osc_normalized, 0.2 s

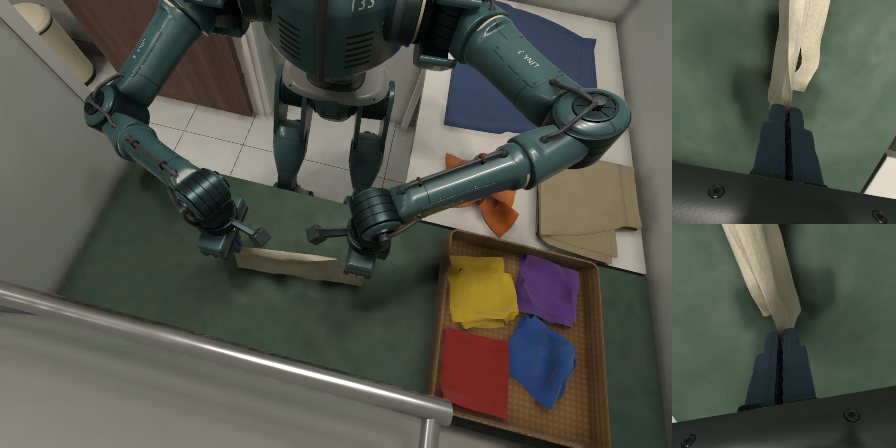R 482 -123 899, 9 -1 -100, 99 -6 9, 2. L 476 132 924, 7 -1 -100, -100 5 -7, 2. Base. Camera 637 89 1530, -36 -2 -93, -17 99 5

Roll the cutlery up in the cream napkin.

[-0.039, 0.000, -0.008, -0.002, -0.023, 0.004, 0.90, -0.062, -0.001, -0.016, 0.005, -0.022, -0.001, 1.00, 0.000, 0.000, 0.000]
